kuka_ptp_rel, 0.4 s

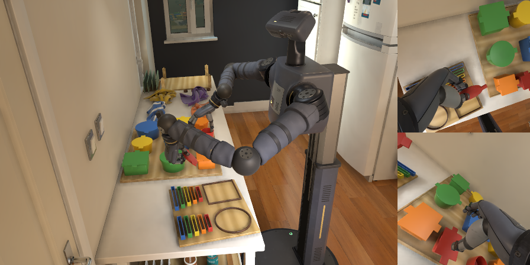R joints 59 65 -77 142 30 -80 78, 424 -205 157, 8 0 -100, 100 2 8, 83, tips 15 -1 125, 21 96 125, 4 97 125, -12 98 122, -27 96 106. L joints 68 31 -59 81 88 -97 63, 526 102 200, -68 -42 -61, -66 -1 75, 0, tips 15 -39 124, 24 -51 125, 7 -50 125, -10 -42 56, -22 -42 51. Torso joints 782. Base. Camera 563 1279 894, -7 -89 -45, -99 11 -5

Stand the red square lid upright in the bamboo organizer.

R: PTP_REL {A1 -6.10, A2 8.87, A3 -2.44, A4 -2.43, A5 -2.06, A6 12.03, A7 -2.69}
R: GRIP(84.9)
L: PTP_REL {A1 -3.45, A2 10.91, A3 0.20, A4 7.27, A5 -5.57, A6 2.68, A7 -9.42}
